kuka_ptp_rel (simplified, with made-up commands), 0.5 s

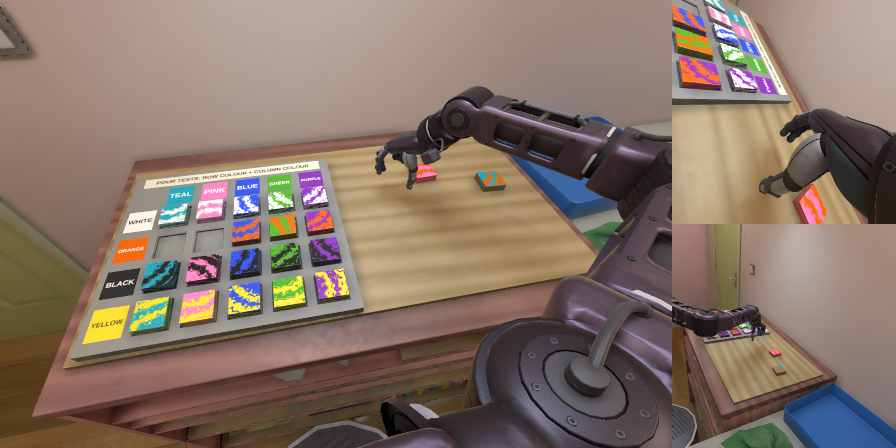R joints 74 87 -79 100 90 -49 -2, 465 -401 965, 0 1 -100, 97 26 0, 61, tips 13 3 105, 20 76 105, 5 76 105, -8 34 55, -18 33 50. Torso joints 659. Base. Head -31 50. Camera 117 -44 1377, 56 -33 -76, -52 -86 0

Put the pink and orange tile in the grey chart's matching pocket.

PTP_REL {A1 -0.27, A2 -2.98, A3 -1.11, A4 -12.70, A5 -7.69, A6 0.67, A7 13.38}
GRIP(60.4)
SET_torso({t1 2.8})
